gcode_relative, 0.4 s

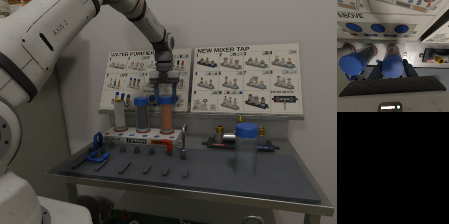R 724 -30 161, -1 0 -100, 20 -98 0, 57. Camera -92 -338 343, 91 33 -25, 33 -94 -4

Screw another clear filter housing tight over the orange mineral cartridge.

G91 G1 X0.0 Y0.0 Z0.0 A0.0 B0.0 C-0.3 S66.8
